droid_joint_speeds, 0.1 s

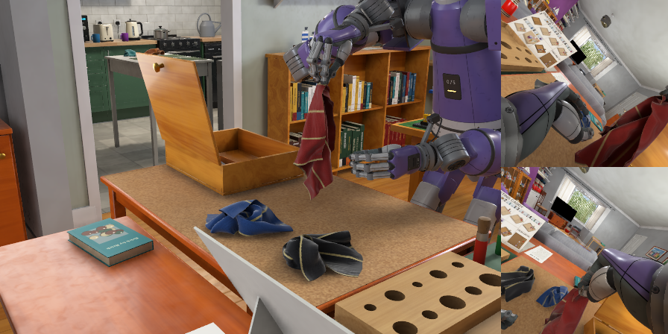R joints 87 22 -59 127 18 -110 67, 496 -15 1092, 34 1 -94, 94 1 34, 0, tips 14 42 123, 20 52 126, 4 55 124, -12 48 121. L joints 3 3 -8 118 42 -14 45, 460 62 922, 57 -81 -8, -82 -58 0, 26, tips 15 -26 124, 21 -68 126, 4 -67 125, -12 -68 121. Torso joints 454. Base. Camera 1264 825 1239, -53 -79 -30, -83 56 -1

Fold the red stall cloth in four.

[0.00, 0.00, 0.00, 0.00, 0.00, 0.00, 0.00, 1.00, 0.000, 0.000, 0.000, 0.000, 0.000, 0.000, 0.000, 0.000, 0.000, 0.000, 0.000, 0.000, 0.00, 0.00, 0.00, 0.00, 0.00, 0.00, 0.00, 0.73, 0.000, 0.000, 0.000, 0.000, 0.000, 0.000, 0.000, 0.000, 0.000, 0.000, 0.000, 0.000, 0.000, 0.000, 0.000, 0.00]
